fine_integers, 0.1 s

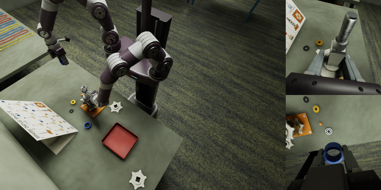R 325 -395 314, 0 1 -100, -3 -100 -1, 47. L 390 -165 168, -2 -82 -57, -100 2 0, 46. Base. Camera 585 408 1001, -45 -27 -85, -57 82 4
32547,-39529,31441,-31343,442,-41,4659,39046,-16470,16779,16247,-16491,8455,4569,0,0,0

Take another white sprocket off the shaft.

32522,-39523,31461,-31345,441,-48,3675,39032,-16466,19295,16230,-16491,8457,3566,1,2,0
